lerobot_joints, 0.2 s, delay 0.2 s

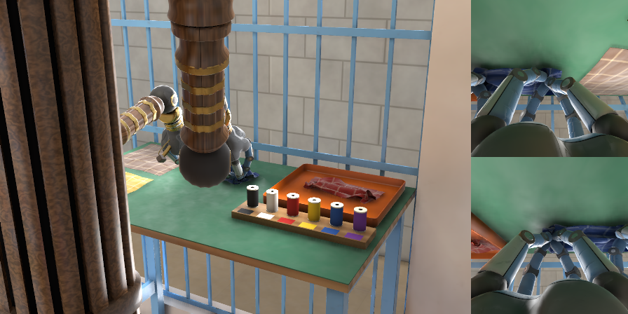R joints -40 14 8 84 -16 -74 -13, 686 72 14, 47 1 -88, 61 72 33, 0, tips 0 -4 176, 13 8 179, 1 14 171, -11 3 179. L joints -68 4 71 99 -2 -72 -48, 684 238 14, 48 0 -88, -63 70 -34, 0, tips 0 -1 176, 18 -2 177, -1 -15 174, -17 0 173. Torso joints 515. Base. Camera -643 -751 618, 80 50 -33, 52 -85 -2
{"right_j1.pos": -39.8, "right_j2.pos": 14.1, "right_j3.pos": 8.1, "right_j4.pos": 83.9, "right_j5.pos": -16.3, "right_j6.pos": -73.6, "right_j7.pos": -13.3, "right_grip.pos": 0, "right_thumb_x.pos": 0.0, "right_thumb_y.pos": -4.4, "right_thumb_z.pos": 176.0, "right_index_x.pos": 13.3, "right_index_y.pos": 7.8, "right_index_z.pos": 179.1, "right_middle_x.pos": 1.0, "right_middle_y.pos": 14.3, "right_middle_z.pos": 170.8, "right_ring_x.pos": -10.9, "right_ring_y.pos": 3.1, "right_ring_z.pos": 179.3, "left_j1.pos": -67.9, "left_j2.pos": 4.2, "left_j3.pos": 70.8, "left_j4.pos": 99.3, "left_j5.pos": -2.4, "left_j6.pos": -72.0, "left_j7.pos": -48.2, "left_grip.pos": 0, "left_thumb_x.pos": 0.0, "left_thumb_y.pos": -1.1, "left_thumb_z.pos": 175.7, "left_index_x.pos": 18.3, "left_index_y.pos": -2.5, "left_index_z.pos": 177.3, "left_middle_x.pos": -1.4, "left_middle_y.pos": -14.6, "left_middle_z.pos": 174.4, "left_ring_x.pos": -17.0, "left_ring_y.pos": 0.3, "left_ring_z.pos": 172.9, "t1.pos": 515.3, "forward.pos": 0.0, "left.pos": 0.0, "turn_left.pos": 0.0}

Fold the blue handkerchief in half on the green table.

{"right_j1.pos": -39.9, "right_j2.pos": 13.8, "right_j3.pos": 8.1, "right_j4.pos": 84.3, "right_j5.pos": -16.3, "right_j6.pos": -73.9, "right_j7.pos": -13.0, "right_grip.pos": 0, "right_thumb_x.pos": 0.0, "right_thumb_y.pos": 15.1, "right_thumb_z.pos": 162.2, "right_index_x.pos": -24.5, "right_index_y.pos": 0.0, "right_index_z.pos": 151.3, "right_middle_x.pos": 0.3, "right_middle_y.pos": -1.3, "right_middle_z.pos": 161.1, "right_ring_x.pos": 25.5, "right_ring_y.pos": -0.4, "right_ring_z.pos": 150.5, "left_j1.pos": -68.2, "left_j2.pos": 3.4, "left_j3.pos": 70.8, "left_j4.pos": 99.6, "left_j5.pos": -2.0, "left_j6.pos": -72.1, "left_j7.pos": -47.6, "left_grip.pos": 0, "left_thumb_x.pos": 0.0, "left_thumb_y.pos": -20.2, "left_thumb_z.pos": 160.8, "left_index_x.pos": -14.9, "left_index_y.pos": -0.1, "left_index_z.pos": 154.5, "left_middle_x.pos": 0.4, "left_middle_y.pos": 10.6, "left_middle_z.pos": 157.5, "left_ring_x.pos": 3.5, "left_ring_y.pos": -0.1, "left_ring_z.pos": 159.4, "t1.pos": 515.3, "forward.pos": 0.0, "left.pos": 0.0, "turn_left.pos": 0.0}
